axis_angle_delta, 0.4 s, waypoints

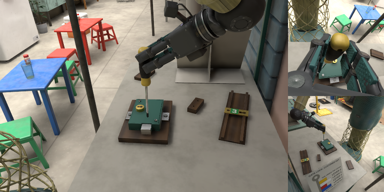R 692 -131 1038, -68 49 -55, 56 83 4, 32. Camera 638 -699 1276, 4 85 -52, 99 -10 -8

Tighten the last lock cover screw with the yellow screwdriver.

position: 0.0 0.5 -0.1; rotation: 0.02 -0.01 1.00 29.0; gripper: 2.0
